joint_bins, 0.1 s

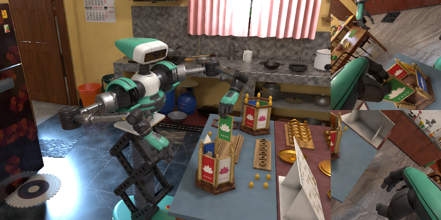R joints 102 104 -89 122 91 -62 3, 397 -401 331, 0 0 -100, 96 26 0, 34, tips 15 22 124, 24 71 125, 6 71 125, -10 40 66, -21 39 60. L joints 104 40 -93 84 131 -74 -60, 484 74 367, -1 -4 -100, 19 98 -4, 0, tips 16 -44 123, 22 -59 124, 4 -57 123, -10 -40 66, -22 -39 59. Torso joints 317. Base. Camera 1003 -1281 1031, -50 76 -40, 84 54 -2

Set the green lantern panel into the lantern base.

128 128 128 128 128 128 128 92 128 128 128 128 128 128 128 128 128 128 128 128 128 128 128 126 128 128 129 127 129 127 0 128 128 128 128 128 128 128 128 128 128 128 128 128 128 128 128 128 128 128
